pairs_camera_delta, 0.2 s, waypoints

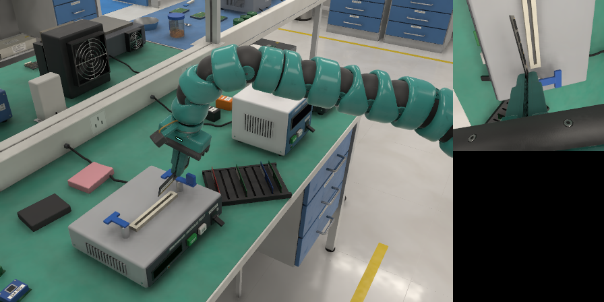R -114 42 1044, -21 75 62, -87 -43 23, 3. Camera 797, 1 -84 -55

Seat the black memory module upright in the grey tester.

position x=-30 y=+19 z=-12 rotation rx=+0.4 ry=+0.6 rz=+1.3 grip=-3
